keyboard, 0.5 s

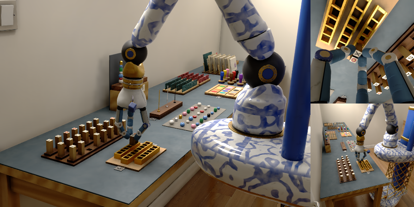R -62 427 1117, -4 100 2, -90 -4 44, 10, tips 0 -23 147, 7 4 146, -7 4 146. Base. Camera 482, 1 28 96, 100 -4 0

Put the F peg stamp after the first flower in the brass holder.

> a1 f1 z3 thumb 0 -3 1 index 3 2 2 middle -3 2 2
